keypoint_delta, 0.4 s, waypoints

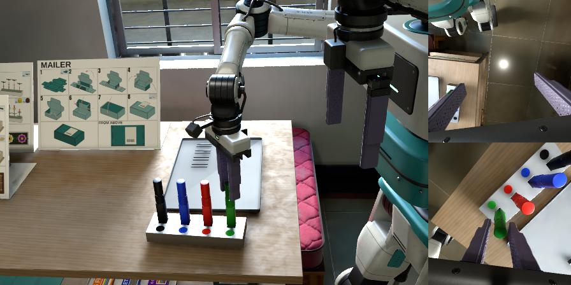R -8 673 924, 0 100 0, -47 0 88, 33. L 188 391 661, 0 100 0, 16 0 -99, 128. Base. Camera 1591, -3 51 86, 100 7 0

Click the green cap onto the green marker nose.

R513428498517501464480501535 L500500500
